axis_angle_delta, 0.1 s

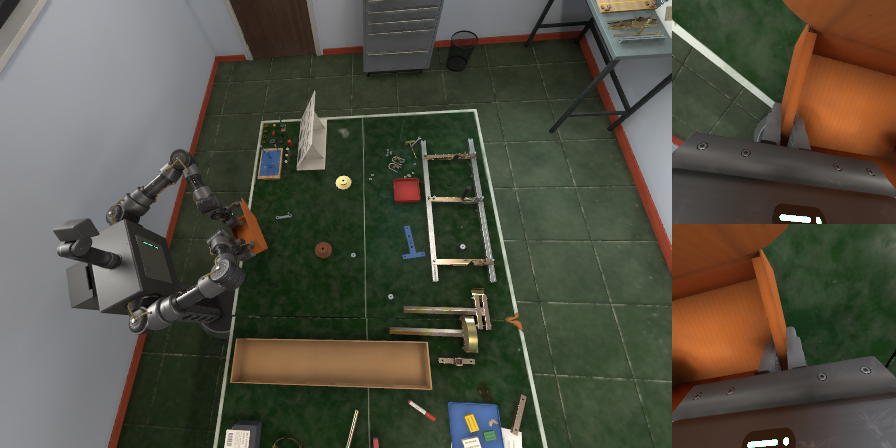R 475 -72 162, 21 -1 -98, -4 -100 0, 9. L 483 138 162, 20 -1 -98, -4 -100 0, 9. Base. Camera 811 -721 1584, 9 37 -93, 88 -47 -10

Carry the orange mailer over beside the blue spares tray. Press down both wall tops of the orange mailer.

right position: 0.0 0.0 0.0; rotation: 0.22 0.94 -0.28 0.1; gripper: 0.5
left position: 0.0 0.0 0.1; rotation: -0.43 -0.90 -0.01 0.5; gripper: 0.0
base: 0.0 0.0 7.0
